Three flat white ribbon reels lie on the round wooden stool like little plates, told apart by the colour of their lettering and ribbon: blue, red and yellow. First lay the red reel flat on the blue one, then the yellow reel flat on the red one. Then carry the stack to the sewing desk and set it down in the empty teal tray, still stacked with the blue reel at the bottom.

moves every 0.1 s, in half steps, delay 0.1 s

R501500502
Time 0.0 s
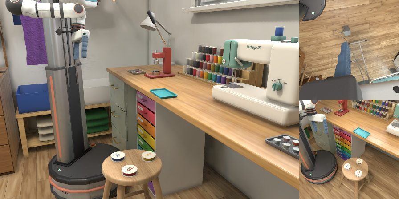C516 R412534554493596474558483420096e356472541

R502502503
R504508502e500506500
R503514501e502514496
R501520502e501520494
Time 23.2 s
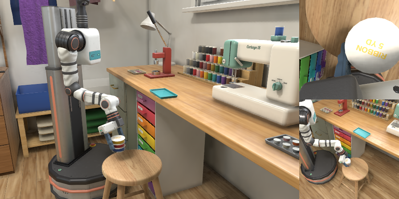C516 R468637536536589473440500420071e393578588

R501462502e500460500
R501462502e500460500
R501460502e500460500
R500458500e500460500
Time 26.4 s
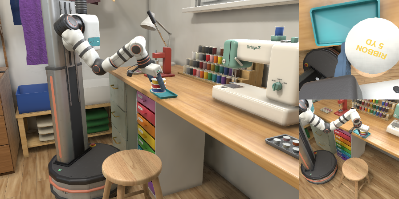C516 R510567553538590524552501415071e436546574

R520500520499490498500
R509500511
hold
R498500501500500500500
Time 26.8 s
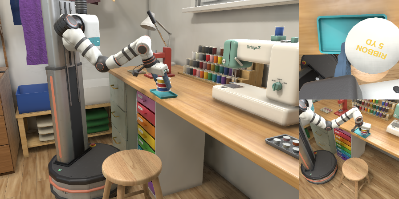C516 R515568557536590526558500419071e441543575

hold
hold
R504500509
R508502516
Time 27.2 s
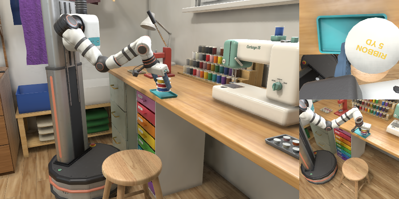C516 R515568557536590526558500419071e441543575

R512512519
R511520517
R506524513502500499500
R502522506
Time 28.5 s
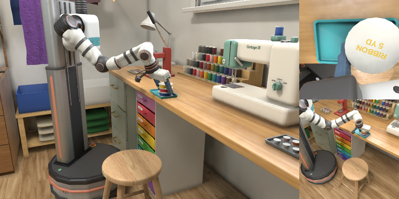C516 R517575560537589526558500419071e440543578

hold
R498498501
hold
R495494503
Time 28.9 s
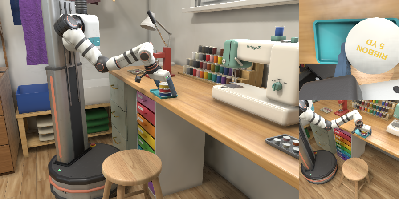C516 R517575560537589526558500419096e440543578

R492490505
R481478500
R467466486
R453464468
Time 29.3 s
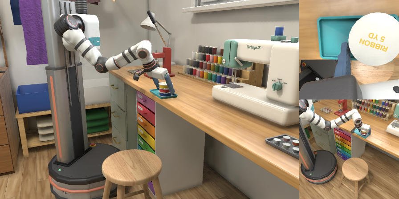C516 R514572560537589526558500419096e439544579

R440472458
R433482455
R433492455
R443498463
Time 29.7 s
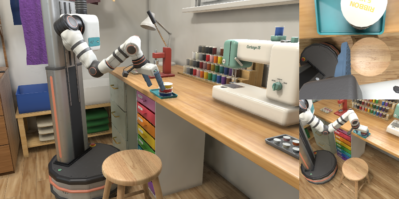C516 R501567551537589526558500418096e433549572

R461500475
R479500490
R493498497
hold
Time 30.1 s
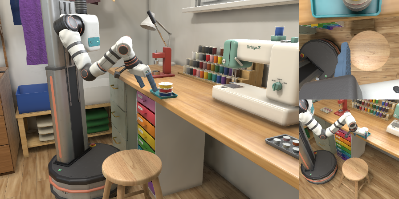C516 R494567546537589526558500419096e424552564

hold
R498500501
hold
hold
hold
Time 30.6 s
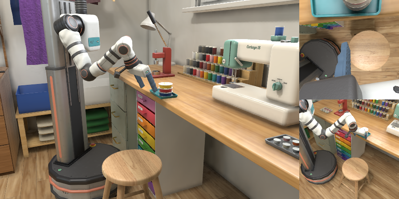C516 R494567545537589526558500419096e424552563

hold
hold
hold
hold
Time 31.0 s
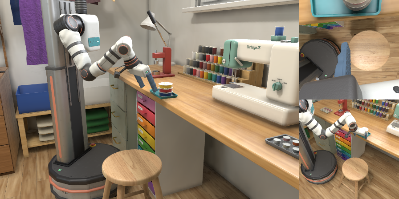C516 R494567545537589526558500419096e424552563

hold
hold
hold
hold
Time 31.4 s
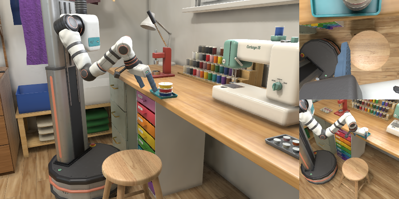C516 R494567545537589526558500419096e424552563

done
